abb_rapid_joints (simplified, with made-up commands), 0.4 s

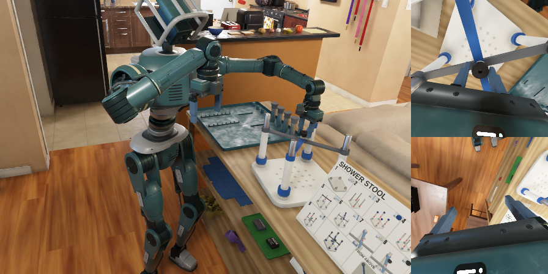R joints 105 44 -69 109 -68 115 -108, 377 -178 478, 0 0 -100, 0 100 0, 110. L joints 89 50 -91 79 91 -89 99, 534 327 269, -1 -1 -100, -94 33 1, 41. Torso joints 490. Base. Camera 962 -927 909, -54 69 -48, 78 63 4
T_ROB_R: MoveAbsJ [105.0,43.5,-69.4,109.0,-67.8,114.8,-107.6], v10, fine, tool0;
T_ROB_R: g_MoveTo 110.0;
T_ROB_L: MoveAbsJ [89.5,50.2,-90.7,78.5,90.9,-89.2,99.0], v10, fine, tool0;
T_ROB_L: g_MoveTo 41.3;
Set_torso [490.2];
Set_base [0.0,0.0,0.0];

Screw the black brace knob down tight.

T_ROB_R: MoveAbsJ [105.2,43.4,-69.3,108.6,-67.7,115.0,-107.7], v10, fine, tool0;
T_ROB_L: MoveAbsJ [90.0,49.9,-91.1,78.3,91.1,-89.7,58.3], v10, fine, tool0;
T_ROB_L: g_MoveTo 34.3;
Set_torso [488.1];
Set_base [-0.1,0.1,0.0];
